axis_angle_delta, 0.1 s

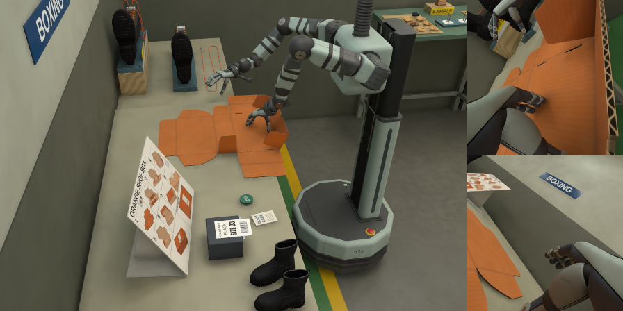R 624 -265 871, 59 40 -71, 59 39 71, 81, tips 12 -10 103, 18 89 104, 3 90 105, -11 90 102. L 455 -21 793, 6 -1 -100, -71 70 -5, 81, tips 12 10 103, 18 -88 105, 4 -94 105, -11 -90 103. Base. Camera 790 1695 1890, -10 -81 -58, -99 13 -1

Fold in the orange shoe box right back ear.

right position: 0.3 0.3 -2.3; rotation: 0.21 0.95 -0.25 0.1; thumb: 0.0 0.0 0.0; index: 0.0 0.0 0.0; middle: 0.0 -0.1 0.0; ring: 0.0 0.0 0.0
left position: 0.0 0.1 -1.0; rotation: 0.18 -0.98 -0.11 5.0; gripper: 7.5; thumb: 0.0 -0.4 0.1; index: 0.0 -0.1 0.0; middle: 0.0 -0.3 0.0; ring: 0.0 0.0 0.0
base: 0.0 0.0 0.0
